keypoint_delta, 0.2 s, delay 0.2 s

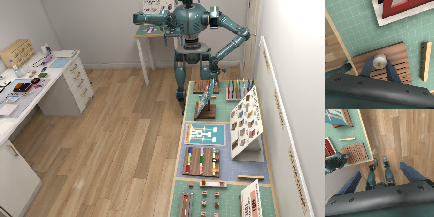R -30 876 1765, 0 100 0, -98 0 17, 110. L 276 1235 1699, 6 100 -4, -65 0 -76, 36. Base. Camera 1283, -9 65 76, 99 13 0

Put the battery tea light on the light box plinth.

R500500500 L509509492488500515483500508 B500500500
